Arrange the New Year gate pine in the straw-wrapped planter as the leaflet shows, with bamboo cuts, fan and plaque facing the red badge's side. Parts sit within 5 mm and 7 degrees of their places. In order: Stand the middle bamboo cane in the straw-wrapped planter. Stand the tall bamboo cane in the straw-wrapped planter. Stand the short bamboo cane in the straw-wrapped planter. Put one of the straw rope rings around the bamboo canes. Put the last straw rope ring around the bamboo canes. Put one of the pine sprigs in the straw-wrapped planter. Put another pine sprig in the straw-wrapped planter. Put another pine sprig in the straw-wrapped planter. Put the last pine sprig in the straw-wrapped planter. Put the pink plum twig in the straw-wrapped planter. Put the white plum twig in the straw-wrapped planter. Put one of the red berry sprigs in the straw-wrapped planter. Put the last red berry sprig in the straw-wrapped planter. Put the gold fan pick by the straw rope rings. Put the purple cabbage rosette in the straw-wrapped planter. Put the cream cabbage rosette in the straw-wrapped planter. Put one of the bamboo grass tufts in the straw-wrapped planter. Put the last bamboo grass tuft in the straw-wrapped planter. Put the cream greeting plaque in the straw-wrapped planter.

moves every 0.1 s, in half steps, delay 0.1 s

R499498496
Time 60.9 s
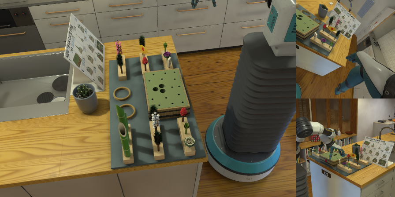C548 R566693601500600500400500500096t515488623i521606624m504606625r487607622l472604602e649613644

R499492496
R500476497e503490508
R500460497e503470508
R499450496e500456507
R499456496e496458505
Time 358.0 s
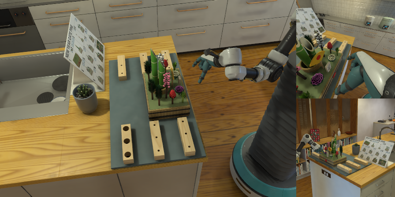C548 R546720489451587493487500599072t515488623i515605624m506543574r490541565l478539560e634723493

hold
hold
hold
hold
R503496498
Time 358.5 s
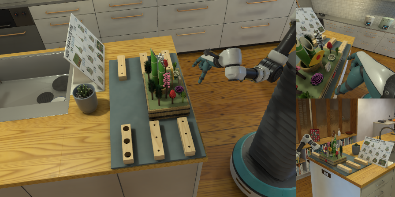C548 R545720489451587493487500599072t515488623i515605624m506543574r490541565l478539560e634723493

R503496498
hold
hold
hold
hold
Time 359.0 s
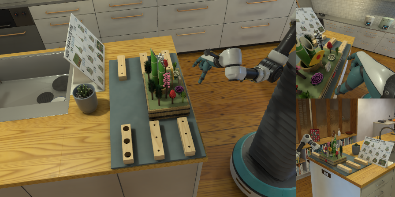C548 R546720489452587493487500599072t515488623i515605624m506543574r490541565l478539560e634723492

hold
hold
hold
hold
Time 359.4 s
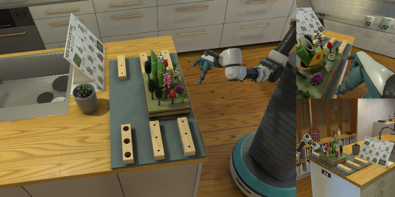C548 R546720489452587493487500599072t515488623i515605624m506543574r490541565l478539560e634723492

hold
hold
hold
hold
hold
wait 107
done
